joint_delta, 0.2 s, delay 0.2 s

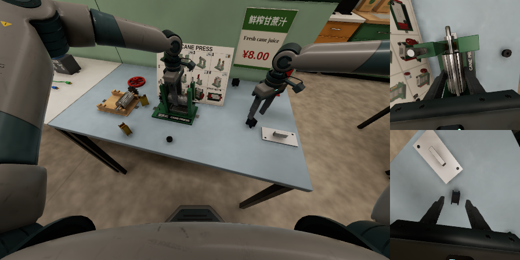R joints 110 50 -116 110 98 -76 29, 573 -297 925, 0 0 -100, -45 89 0, 63. L joints 109 18 -119 84 112 -70 133, 672 89 932, -1 0 -100, -97 26 0, 51. Torso joints 661. Base. Head 0 52. Camera 133 -1 1378, 60 0 -80, 0 -100 0

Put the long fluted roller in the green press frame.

R500501500501499500500500 L495500496505491510507490 B500500500
